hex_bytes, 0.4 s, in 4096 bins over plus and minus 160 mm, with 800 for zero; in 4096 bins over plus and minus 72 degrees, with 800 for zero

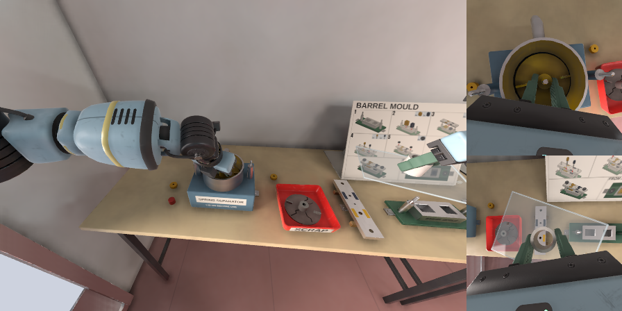R 431 247 273, -5 88 47, 99 -2 14, 41. L -34 357 365, 19 88 44, 92 0 -40, 25. Base. Head 2 39. Camera 468, 0 63 78, 100 0 0

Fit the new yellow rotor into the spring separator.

800800800800800800B688068078078057F6804A9B800800800800800
